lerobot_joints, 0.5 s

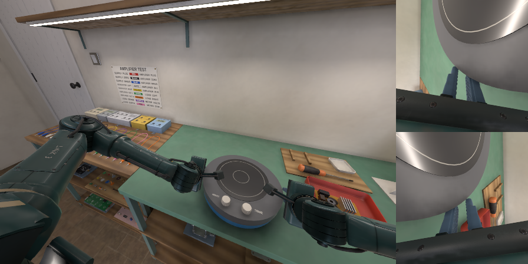R joints 81 46 -103 127 -158 79 6, 484 -153 64, 76 -2 -65, 65 -1 76, 16. L joints 90 44 -114 127 23 -76 12, 487 154 60, 77 2 -64, -64 0 -77, 16. Torso joints 330. Base. Camera 113 32 481, 80 30 -51, 35 -94 0
{"right_j1.pos": 81.0, "right_j2.pos": 46.1, "right_j3.pos": -103.4, "right_j4.pos": 127.4, "right_j5.pos": -158.1, "right_j6.pos": 78.7, "right_j7.pos": 5.7, "right_grip.pos": 15, "left_j1.pos": 89.6, "left_j2.pos": 43.9, "left_j3.pos": -113.6, "left_j4.pos": 126.8, "left_j5.pos": 22.9, "left_j6.pos": -75.5, "left_j7.pos": 11.9, "left_grip.pos": 15, "t1.pos": 329.8, "forward.pos": 0.0, "left.pos": 0.0, "turn_left.pos": 0.0}

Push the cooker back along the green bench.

{"right_j1.pos": 80.7, "right_j2.pos": 44.4, "right_j3.pos": -103.0, "right_j4.pos": 126.7, "right_j5.pos": -158.0, "right_j6.pos": 78.3, "right_j7.pos": 6.0, "right_grip.pos": 15, "left_j1.pos": 89.3, "left_j2.pos": 42.3, "left_j3.pos": -113.0, "left_j4.pos": 126.2, "left_j5.pos": 23.2, "left_j6.pos": -75.4, "left_j7.pos": 12.0, "left_grip.pos": 15, "t1.pos": 329.5, "forward.pos": 0.0, "left.pos": 0.0, "turn_left.pos": 0.0}
